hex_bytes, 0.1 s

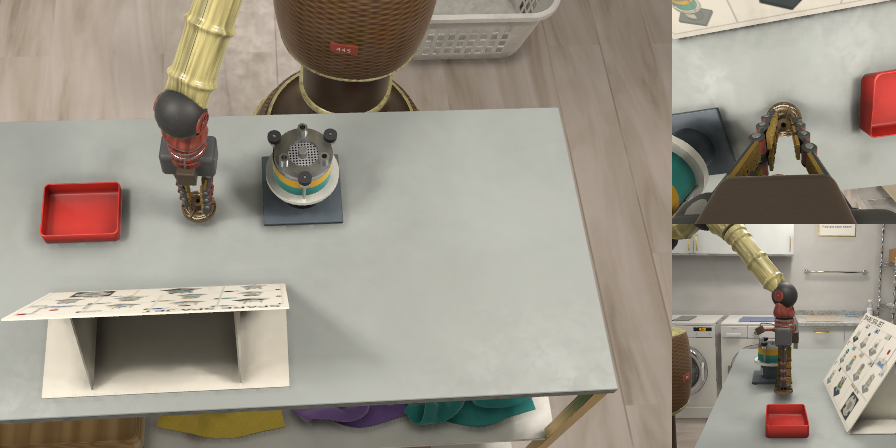R -181 1463 796, 0 100 0, -100 0 4, 20. Base. Camera 1522, 5 89 46, 100 -5 0

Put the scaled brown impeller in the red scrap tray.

81A8DC7B27FD8017CFEC8800800800
